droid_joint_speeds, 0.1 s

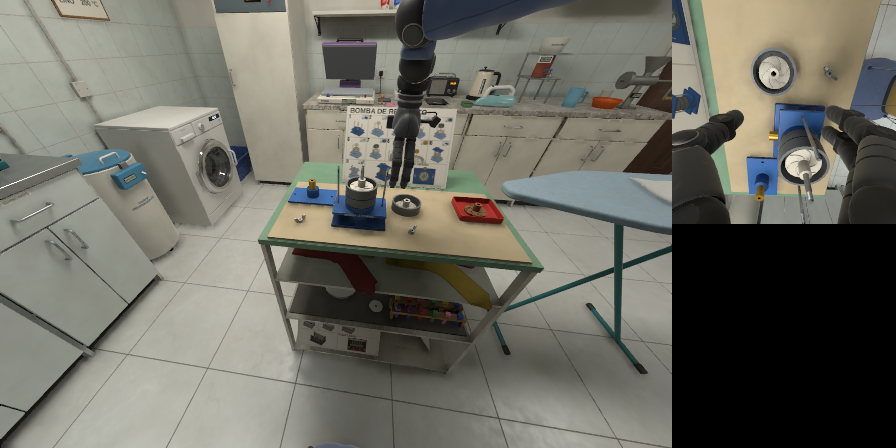R joints 135 21 -126 97 -68 39 -19, 783 -110 163, -1 0 -100, -100 4 1, 107, tips 0 -66 177, 15 64 178, -15 64 178. Torso joints 458. Base. Camera 141 6 465, 77 8 -63, 11 -99 0

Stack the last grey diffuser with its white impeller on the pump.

[-0.15, 0.15, -0.12, 0.01, 0.07, -0.20, -0.14, 0.30, 0.000, 0.000, 0.000, 0.000, 0.000, 0.000, 0.000, 0.000, 0.000, 0.000, 0.000, 0.000, 0.00]
